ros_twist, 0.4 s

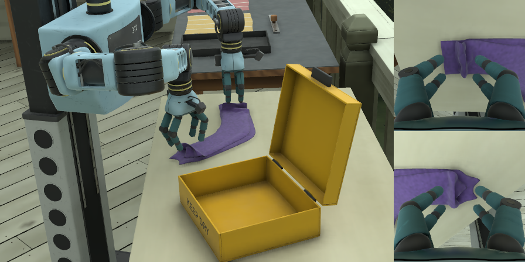R 281 -55 853, 2 4 -100, -56 -83 -4, 51, tips 19 -33 131, 19 33 131, -19 33 131, -19 -34 131. L 320 255 852, 1 -3 -100, 37 -93 3, 49, tips 18 33 132, 19 -32 131, -19 -33 131, -19 33 131. Base. Camera 813 -1422 1572, -31 85 -43, 95 32 -6

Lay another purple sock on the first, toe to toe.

right_twist: {linear: {x: 0.003, y: 0.005, z: -0.080}, angular: {x: 0.00, y: 0.00, z: 0.00}}
right_gripper: {position: 0.051}
right_thumb: {thumb_x: 0.000, thumb_y: 0.000, thumb_z: 0.000}
right_index: {index_x: 0.000, index_y: 0.000, index_z: 0.000}
right_middle: {middle_x: 0.000, middle_y: 0.000, middle_z: 0.000}
right_ring: {ring_x: 0.000, ring_y: 0.000, ring_z: 0.000}
left_twist: {linear: {x: 0.003, y: -0.005, z: -0.077}, angular: {x: -0.02, y: -0.01, z: 0.00}}
left_gripper: {position: 0.049}
left_thumb: {thumb_x: 0.000, thumb_y: 0.000, thumb_z: 0.000}
left_index: {index_x: 0.000, index_y: 0.000, index_z: 0.000}
left_middle: {middle_x: 0.000, middle_y: 0.000, middle_z: 0.000}
left_ring: {ring_x: 0.000, ring_y: 0.000, ring_z: 0.000}
cmd_vel: {linear: {x: 0.000, y: 0.000}, angular: {z: 0.000}}
